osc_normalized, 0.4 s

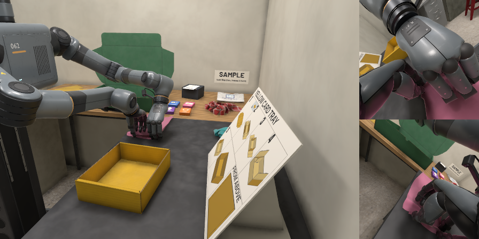R 463 120 20, 1 13 -99, 4 99 13, 25, tips 17 25 124, 25 68 124, 6 66 125, -14 65 121. L 551 94 17, 0 6 -100, 5 100 6, 0, tips 18 -39 124, 24 -51 125, 6 -51 126, -13 -47 121. Base. Camera 803 -809 444, -15 92 -35, 99 16 1

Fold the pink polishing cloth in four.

[0.001, -0.024, -0.006, 0.059, 0.004, -0.004, 0.73, 0.000, 0.029, 0.004, -0.003, -0.031, 0.000, 0.000, -0.039, 0.000, 0.003, -0.039, 0.000, 0.000, 0.000, 0.000, 0.000, 0.000, 0.000, 1.00, 0.000, 0.000, 0.000, 0.000, 0.000, 0.000, 0.000, 0.000, 0.000, 0.000, 0.000, 0.000, 0.000, 0.000, 0.000]
